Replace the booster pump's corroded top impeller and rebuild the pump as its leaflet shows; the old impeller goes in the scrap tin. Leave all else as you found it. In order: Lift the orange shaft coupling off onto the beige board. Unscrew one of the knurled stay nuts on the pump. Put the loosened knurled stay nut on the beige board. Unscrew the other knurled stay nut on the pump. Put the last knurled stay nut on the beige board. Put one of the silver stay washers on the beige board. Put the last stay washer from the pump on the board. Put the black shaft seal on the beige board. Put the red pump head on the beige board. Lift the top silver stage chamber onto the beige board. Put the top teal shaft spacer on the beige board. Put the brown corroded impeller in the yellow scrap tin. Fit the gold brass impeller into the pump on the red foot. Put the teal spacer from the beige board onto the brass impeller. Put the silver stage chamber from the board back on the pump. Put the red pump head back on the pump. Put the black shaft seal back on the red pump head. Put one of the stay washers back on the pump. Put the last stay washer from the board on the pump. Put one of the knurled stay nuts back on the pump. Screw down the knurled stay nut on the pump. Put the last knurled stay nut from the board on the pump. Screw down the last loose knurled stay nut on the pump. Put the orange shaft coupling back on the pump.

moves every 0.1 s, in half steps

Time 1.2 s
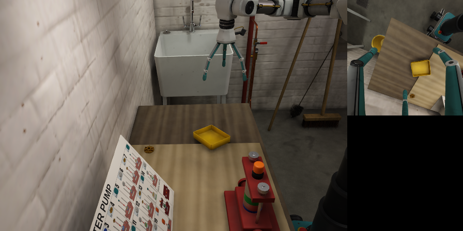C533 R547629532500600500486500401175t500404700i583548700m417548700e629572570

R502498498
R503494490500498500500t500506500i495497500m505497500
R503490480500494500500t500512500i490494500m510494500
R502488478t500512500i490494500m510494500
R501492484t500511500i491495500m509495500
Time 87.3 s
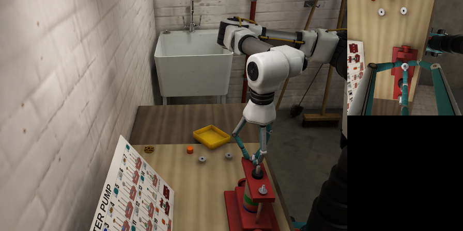C533 R550641409500600500591500458020t500484699i514508699m486509699e548575501

Rt500499500i499500500m500499500
Rt500503499i494497498m505497498
Rt500506498i491495497m508495497
R502498498t500507498i492495497
R502494498e502492500
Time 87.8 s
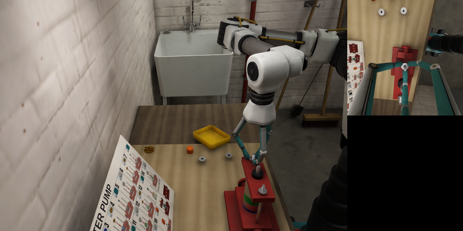C533 R550641409500600500591500458017t500485699i512507699m487508699e548575501

R502490498e502490500
R503482496e503484505
R502472498e503484505
R502462498
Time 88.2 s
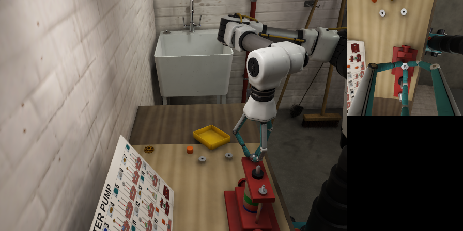C533 R550638409500600500591500458017t500485699i512507699m487508699e548572501

R502456498
R502450500
R502446512500498500500
R503448533500494500500
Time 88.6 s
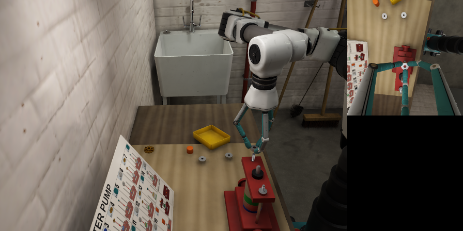C533 R550629411500600500591500459017t500485699i512507699m487508699e549568501

R502466565500490500500
R502492591500486500500
R504528606502482500500
R504556606502480500500
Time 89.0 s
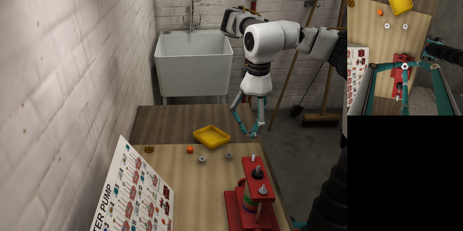C533 R550629427500600500594500467017t500485699i512507699m487508699e553569515

R503582596502478500500e537560599
R501596581500476500500
R502608567500476500500
R504616553502476500500
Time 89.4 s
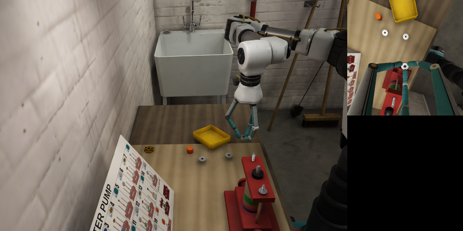C533 R550647442500600499598500481017t500485699i512507699m487508699e559581531

R504624539502478500500i494494497m507495497
R504626529502478500500
R503628519500482500500
R502626512500484500500e522572518
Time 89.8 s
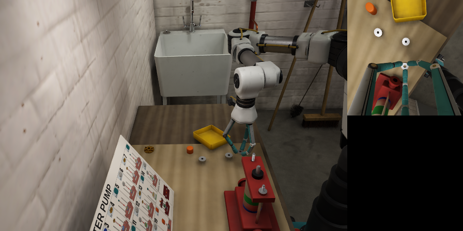C533 R551669447501600500600499493017t500485699i513506699m487508699e563596537

R501612504500490502500e518560513
R502592500
R502564498
R503540496
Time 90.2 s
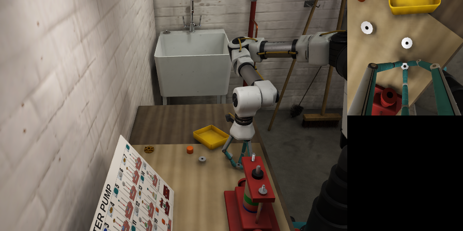C533 R551685448500600500600500497017t500485699i513506699m487508699e566605537

R502520498
Ri493496498m506494498
hold
hold
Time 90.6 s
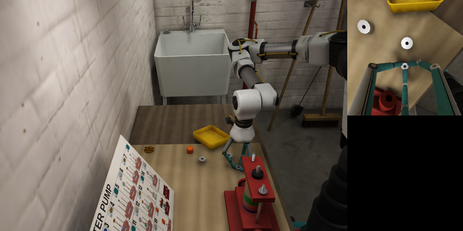C533 R551687448500600500600500496017t500485699i512507699m487507699e566607537

Rt500505498i495496498m505496498
Rt500502499i498499499m502499499
Rt500499500i501500500m500501500
R500496498t500499500i501501500m499501500
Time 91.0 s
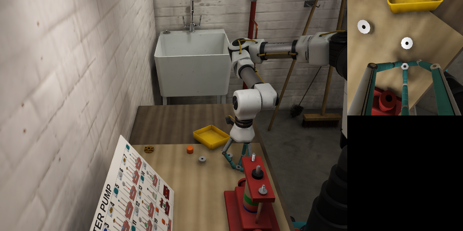C533 R551687448500600500600500496019t500484699i514508699m486508699e566607537

R500488498t500498500i502501500m498501500
R500472498t500498500i502501500m498501500
R503444496t500496500i505502500m496502500
R503416496500498500500t500496500i504502500
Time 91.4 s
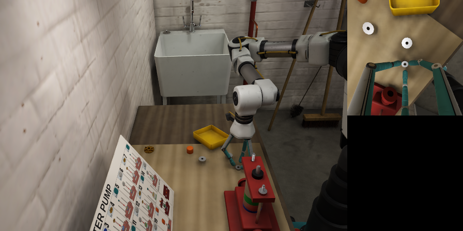C533 R550683448500600500600500496025t500481699i516509699m483510699e566605538

R501390492500494500500i503502500
R502376484500492500500m499501500
R500368474500490500500
R502368462502486498500
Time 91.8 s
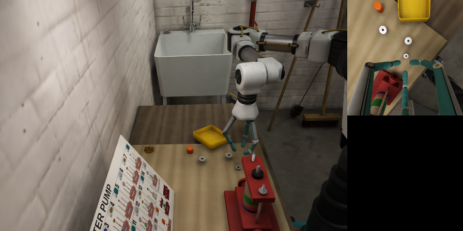C533 R550663446499600499600501500031t500478699i519511699m481511699e563593536

R500372449502484498500e469418455
R502378436500484498500e467418440
R500388423500484500500
R502396411500484500500
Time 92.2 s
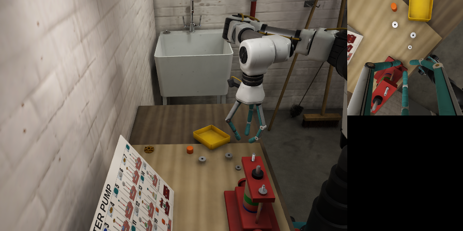C533 R550639434500600500599500511031t500478699i519511699m481511699e557579526

R500408399500482500500
R499418389500482500500
R501432381500482500500
R500446374500482500500
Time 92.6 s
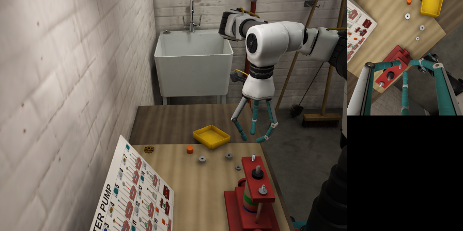C533 R550625414500600500597500522031t500478699i519511699m481511699e550569507

R501462368500484500500e481474378
R499478364500484500500e487482376
R501496366500486500500e493488375
R500518372498488502500
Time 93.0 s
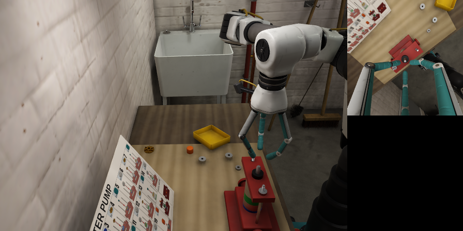C533 R550622391501600501595499532031t500478699i519511699m481511699e548565483

R500542395498490502500
R500562423498492502500
R500576460
R503578482
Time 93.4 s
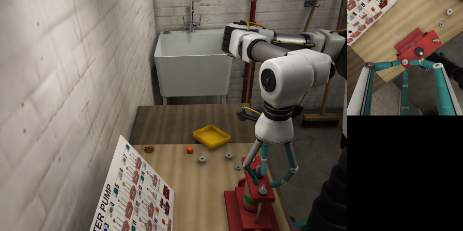C533 R549633378500600500593499535031t500478699i519511699m481511699e547570469

R503566496
R504546501
R502524500
hold
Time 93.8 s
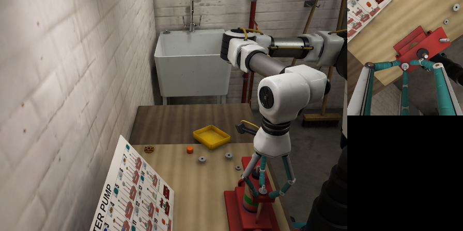C533 R549641378500600500593500536031t500478699i519511699m481511699e546576470

hold
Rt500501500i499499500m501499500
Rt500504500i497498500m503498500
hold
Rt500504501i497498501m503498501
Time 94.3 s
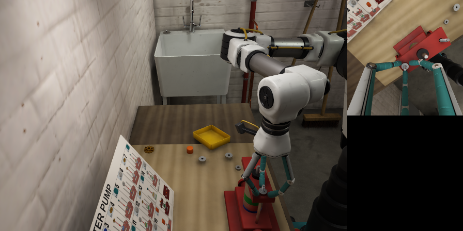C533 R549641378500600500593500536025t500482699i517509699m483510699e546576470

Rt500504501i497498501m503498501
Rt500504500i496498500m504498500
Rt500506500i495498500m505497500
Rt500501500i495497500m501499500
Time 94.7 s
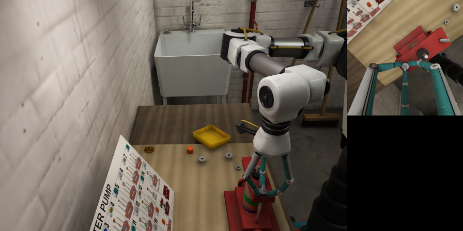C533 R549641378500600500593500536019t500486700i514508700m486509700e546576470

Rt500504498i495497498m505497498
Rt500508497i491494496m510494496
hold
R502498498i492495497m509495497
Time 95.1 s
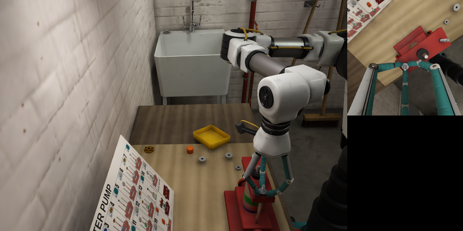C533 R549641378500600500593500536017t500486699i513508699m487508699e546576470

R502496498
R502488498
R502480498
R502470498
R502462498e504474501
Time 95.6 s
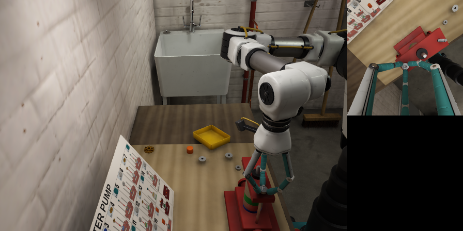C533 R549638378500600500593500535017t500486699i513508699m487508699e546574470

R502454498
R500446500
R486442514500502500500
R466436533m508494497
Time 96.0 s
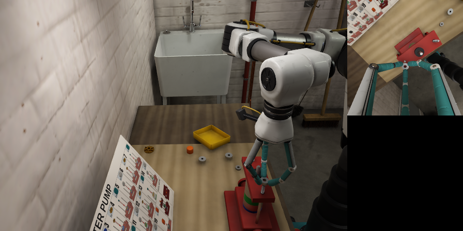C533 R549630379500600500594500535017t500486699i513508699m487508699e547569470

R444438560500506500500
R429448578500506500500e502478567
R417460588502508500500e510462580
R415470592502510500500e512464579
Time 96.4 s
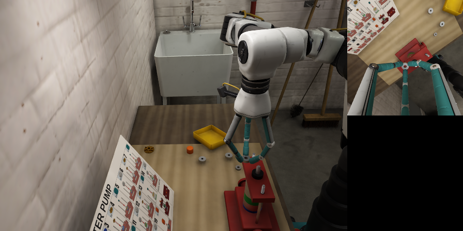C533 R537620391500600500595500532017t500486699i513508699m487508699e548564481

R412480593502510500500e510482577
R414488594500510500500e505504570
R410498593500510500500i493494497m508494497e506510566
R410504593502512500500
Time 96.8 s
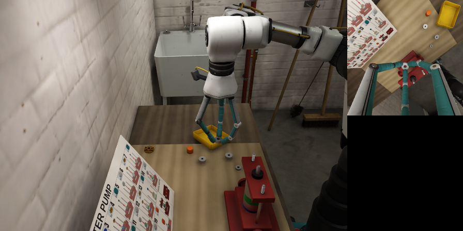C533 R521618408500600499597500526017t500486699i513508699m487508699e549562494

R412512593502512500500
R415518592502512502500
R415526592502512502500
R415532590502514502500
